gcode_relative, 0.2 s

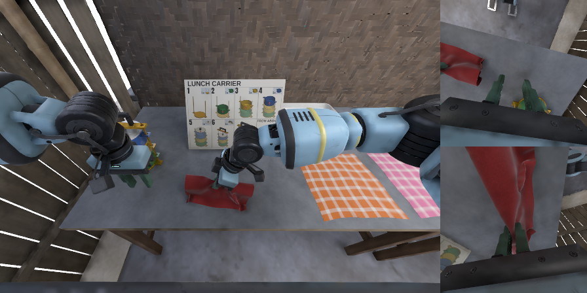R 452 14 867, 4 37 -93, -99 10 0, 9. L 404 216 954, 0 -1 -100, 0 100 -1, 36. Base. Head 0 46. Camera 197 0 1306, 70 0 -72, 0 -100 0

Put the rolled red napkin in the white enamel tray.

T1 G91 G1 X0.0 Y-0.5 Z3.5 A0.0 B0.0 C0.0 S6.4
